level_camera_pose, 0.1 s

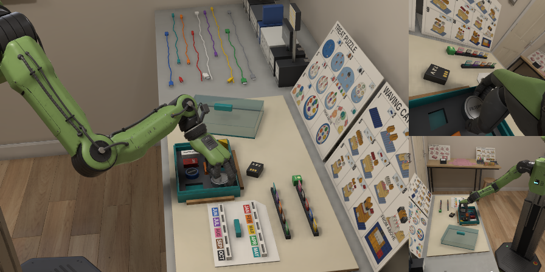R -1 931 1184, 6 100 -4, 71 -7 -70, 45, tips 15 15 124, 24 76 126, 6 76 125, -10 42 56. Base. Camera 1789, -3 55 83, 100 5 0
R500733546506600496571493430045t500500500i500500500m500500500r500500500 B500500500

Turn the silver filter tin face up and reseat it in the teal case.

R500733546506600496571493430031t500508499i500496499m500497499
